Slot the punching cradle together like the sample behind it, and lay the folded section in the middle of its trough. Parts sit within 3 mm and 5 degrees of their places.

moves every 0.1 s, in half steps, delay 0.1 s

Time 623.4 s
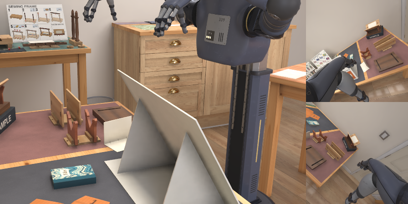C517 R450540670500600500419500441096t515488623i521606624m504606625r487607622l472604602e492489762 L516541587500600500581500559096t515512623i521394624m504394625r487393622l472396602e592514548

hold
B503500494
B511500479
R497500500 B520499461
R492504501 B524499451
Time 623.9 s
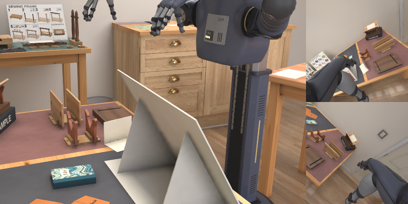C517 R448539674499600500417499444096t515488623i521606624m504606625r487607622l472604602e492489764 L511540589500600500583500556096t515512623i521394624m504394625r487393622l472396602e588514547

L490502501 B523499454
L498500503 B517499468
B508500485
R511494497 L512496499
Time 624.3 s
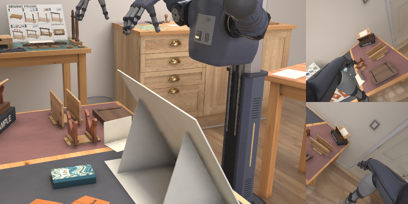C517 R439541686500600500411500455096t515488623i521606624m504606625r487607622l472604602e496490771 L491541594501600500589499545096t515512623i521394624m504394625r487393622l472396602e562514543

hold
hold
L496502500
hold
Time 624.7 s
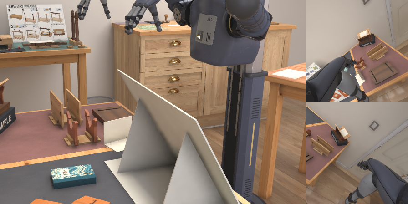C517 R440540686500600500411500454096t515488623i521606624m504606625r487607622l472604602e496489771 L493540594500600500589500546096t515512623i521394624m504394625r487393622l472396602e562514543

hold
hold
L492512489500502500500t500495501i500504501m500505500r500505500l500503502
L480528478500504500500t500489501i500512501m500512500r500512500l500509505
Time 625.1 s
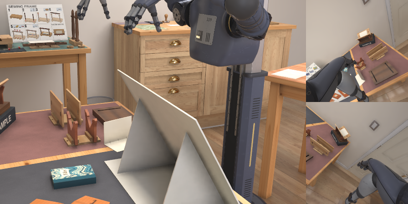C517 R440540686500600500411500454096t515488623i521606624m504606625r487607622l472604602e496489771 L493541594500600500589500545096t515512623i521394624m504394625r487393622l472396602e562514543

L467548465499506502500t500488501i500513501m500512500r500512500
L456560455499508502500t500487500i500511500m500512500r500512500l501509504
L453570448499508502500t500488500i500511500m500512500r500512500l501510503
L450572445498508504500t500488500i500511500m500512500r500512500l500510502
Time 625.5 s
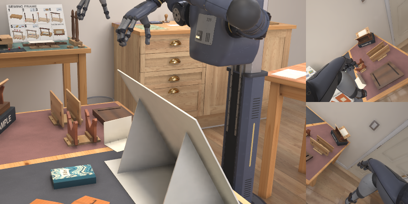C517 R440540686500600500411500454096t515488623i521606624m504606625r487607622l472604602e496489771 L485551586500600500591500541073t515497624i521410626m504409625r488409622l472406608e563521541

L448574444498508504500t500487500i500511500m500512500r500512500l500512501
L445574445498510504500t500489500i500511500m500512500r500512500l500512500e508536493
L448574444498510504500t500490500i500505500m500507500r500506500l500510500
L448572444498508504500t500498500i500506500m500505500r500505500l500505500
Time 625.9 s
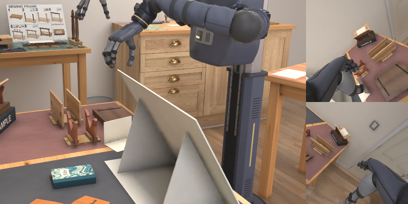C517 R440540686500600500411500454096t515488623i521606624m504606625r487607622l472604602e496489771 L473567574498600499594502534043t515482624i521424626m504424625r488424622l473422609e565530539

L448574444498508504500t500498500m500503500r500503500l500502500
L445574445498510504500t500498499
L445574445500510504500t501487497i500507498m500504499
L449574446500508504500t500497500i500502500m500501500
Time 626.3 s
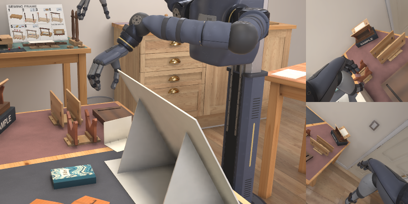C517 R440540686500600500411500454096t515488623i521606624m504606625r487607622l472604602e496489771 L462583562496600498596504528035t515478624i521428626m504428625r488428622l472426609e563538540

L458574455499508502500t500502501i500499500e479526509
L467570467499506502500
L481554484m500499500
L494540495499500502500
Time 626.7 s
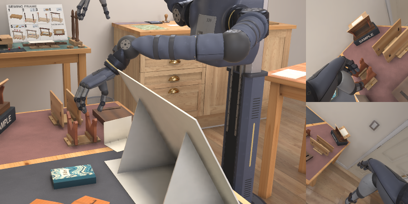C517 R440540686500600500411500454096t515488623i521606624m504606625r487607622l472604602e496490771 L454598553495600498597505523033t515477624i521429625m504429625r488428622l472426609e558544542

L500520500
hold
hold
hold
hold
